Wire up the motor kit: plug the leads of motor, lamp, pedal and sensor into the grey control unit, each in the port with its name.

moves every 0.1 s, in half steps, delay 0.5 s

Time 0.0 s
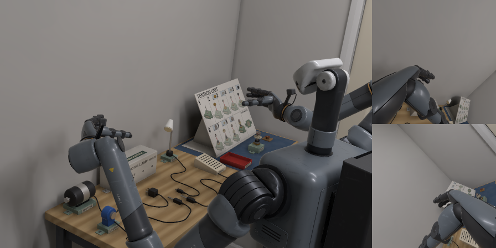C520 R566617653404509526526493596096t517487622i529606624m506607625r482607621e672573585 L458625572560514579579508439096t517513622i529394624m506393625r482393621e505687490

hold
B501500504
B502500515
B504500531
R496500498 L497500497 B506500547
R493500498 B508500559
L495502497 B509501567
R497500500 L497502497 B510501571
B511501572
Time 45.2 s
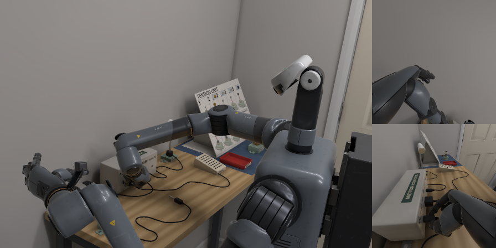C520 R466702635455580541578513561000t513536623i525560626m506545563r486542557e542631628 L437625503515514598598508484096t517513622i529394623m506393625r482393621e517687452

R527464485t501494500i501505499m500500502r500499502
R544458478t502488501i501509499m500499506r500499505
R560464475t503488501i501509499m500500506r500499505
R577480474m500500506r500499506
R590498473500500500500i500502500m500500506r500499505
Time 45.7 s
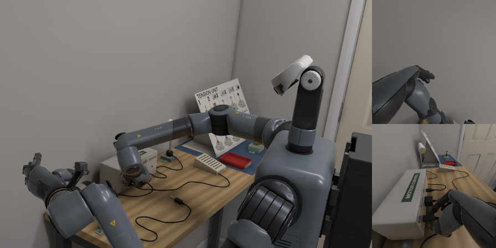C520 R466702635455580540578513562002t513535623i525563626m506545563r486542557e543631628 L437625503515514598598508484096t517513622i529394624m506393625r482393621e517687452

R597510472t501498500r500499504
R599518471r500500503e538488523
R596526471m500500502e532492520
R590530473m500500501r500500501e530502517
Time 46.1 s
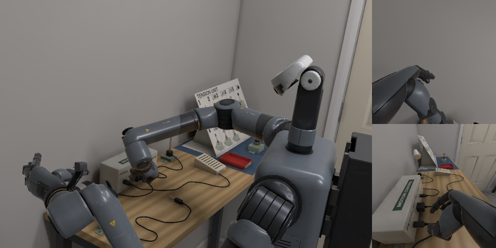C520 R475694630455580540578513562016t515525623i526570625m506544568r487541561e548626633 L437625502515514598598508484096t517513622i529394623m506393625r482393621e517687452

R576528478
R554522483
R529512491
hold
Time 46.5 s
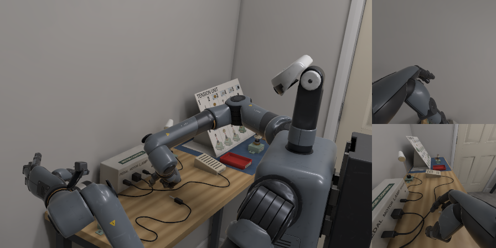C520 R495695624454580540577513562021t516521624i526572625m506544574r487540566e558624639 L437625503515514598598508484096t517513622i529394624m506393625r482393621e517687452

hold
hold
R504514515500504500500t500505500i499495500
R511528528500510500500
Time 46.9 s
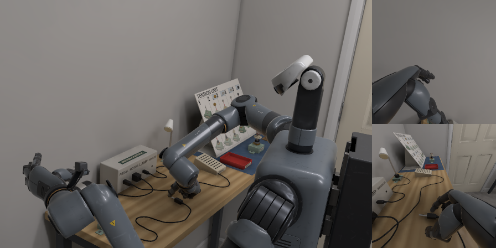C520 R511701619455580540577513562021t517521624i526572625m506544575r487540567e563625641 L437625503515514598598508484096t517513622i529394624m506393625r482393621e517687452

R513536531500510500500t500505500i499495500
R511536525500508500500i500497499
R506532513t501506499i500493498m500500498r500500498
R501528504t500501500i500498500m500500501r500500499
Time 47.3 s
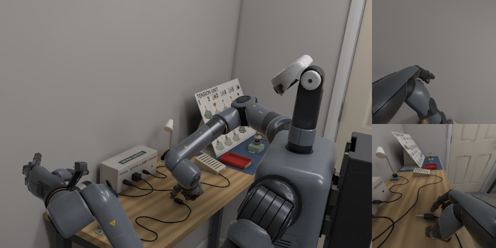C520 R512701618455580540578513562021t517521624i526572625m506544575r487540567e563625641 L437625503515514598598508484096t517513622i529394623m506393625r482393621e517687452

R500516500t500504499i499496499m500500499
Rt499498500i500503501m500500501r500500501
Ri500504501
Rt498497501
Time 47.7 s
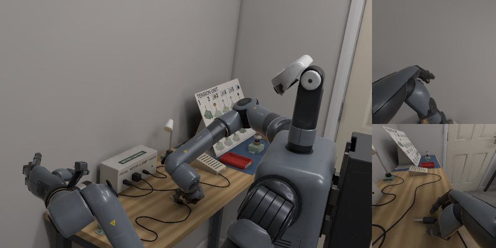C520 R515708624458580543581513557013t517526624i525567625m506544575r487540567e566628642 L437625503515514598598508484096t517513622i529394624m506393625r482393621e517687452

Rt498500501i500502501
R500502500500502500500t499503501i500499501
R500500500t499504500i500498501
Rt499505500i500496500
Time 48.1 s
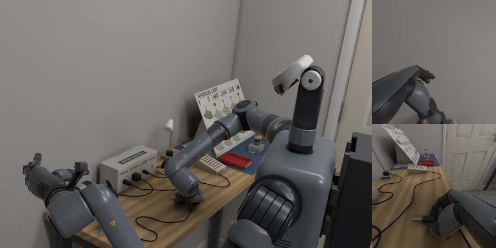C520 R515711625458580543582513556008t518529623i525563624m506544574r487540566e565630642 L437625502515514598598508484096t517513622i529394623m506393625r482393621e517687452

Rt499506500i499495500
Rt499506500i499494500
Rt499507499
Rt500506498i500497498
R500500503499498498500t500509497i500494497m500500498r500500498
